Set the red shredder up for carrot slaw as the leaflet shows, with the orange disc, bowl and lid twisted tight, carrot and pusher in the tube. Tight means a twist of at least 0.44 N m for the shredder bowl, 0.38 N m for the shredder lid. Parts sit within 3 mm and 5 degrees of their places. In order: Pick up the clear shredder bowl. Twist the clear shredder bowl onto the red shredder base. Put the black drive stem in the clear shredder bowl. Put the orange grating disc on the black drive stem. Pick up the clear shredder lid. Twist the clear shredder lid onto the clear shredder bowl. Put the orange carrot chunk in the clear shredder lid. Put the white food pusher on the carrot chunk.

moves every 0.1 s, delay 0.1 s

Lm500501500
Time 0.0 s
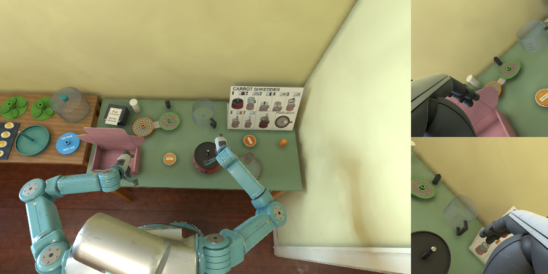C568 R518785353500600500495500600096t515488623i521606624m504606625e565753274 L416777328501600500506500400096t515512623i521394624m504394625e345738291

L495498505t500494501i500506501m500506500
L486496514t500489501i500511501m500512500
L476494523t500488501i500512501m500512500
L469492530t500487500i500512500m500512500
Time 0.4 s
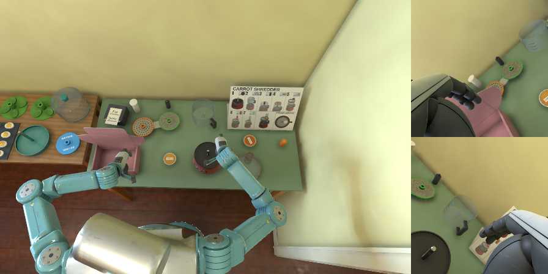C568 R518785353500600500495500600096t515488623i521606624m504606625e565753274 L412776332500600500505500400085t515504624i521404626m504403625e343737290

L465490535t500488500i500511500m500512500
L462488539t500488500i500510500m500512500
L462488539t500496500i500501500m500501500
L463489536t500487499i500507499m500503499
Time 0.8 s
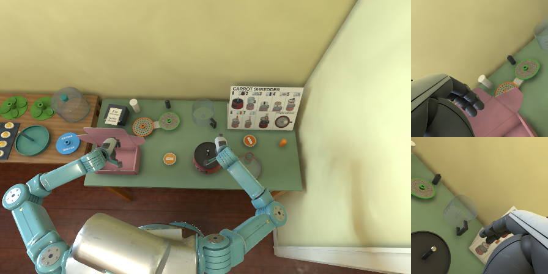C568 R518785353500600500495500600096t515488623i521606624m504606625e565753274 L397772347501600500505499400057t515489624i521417626m504417625e336732285

L468491531t500497500i500504500m500503500e494489497
L473492526t500493500i500506500m500505500
L479494521t501484497i500512498m500509499
L483495517t500503500i500499500m500501500
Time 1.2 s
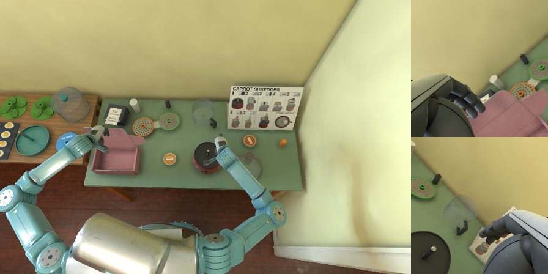C568 R518785353500600500495500600096t515488623i521606624m504606625e565753274 L384768359501600500505499400045t515481624i521423625m504421625e333728284

L489497511
L495499505
Li500498500
hold
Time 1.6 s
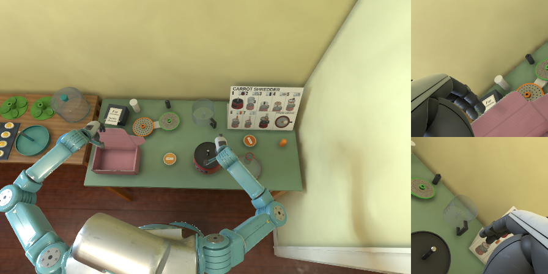C568 R518785353500600500495500600096t515488623i521606624m504606625e565753274 L381767363501600500505500400049t515486624i521421625m504421625e333727284

hold
L500500500 B501499500
B508496498
B519489495
B532481491
B542475489
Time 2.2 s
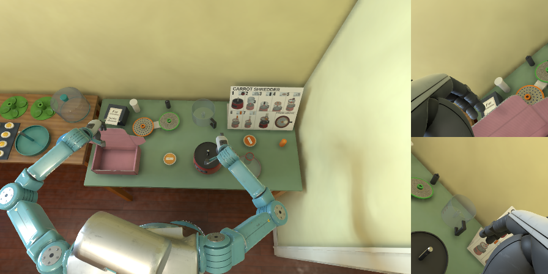C568 R520785355500600500496500600096t515488623i521606624m504606625e567753277 L383767366501600500505500400050t515486624i521421625m504421625e335727289

B549472487
B551470487
B550471487
B545474488
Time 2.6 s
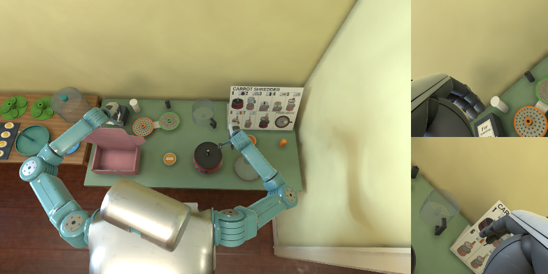C568 R536786374500600500500500600096t515488623i521606624m504606625e580753293 L399767391501600500501500400050t515486624i521421625m504421625e348727313

B536479490
B525485493
B513492497
hold
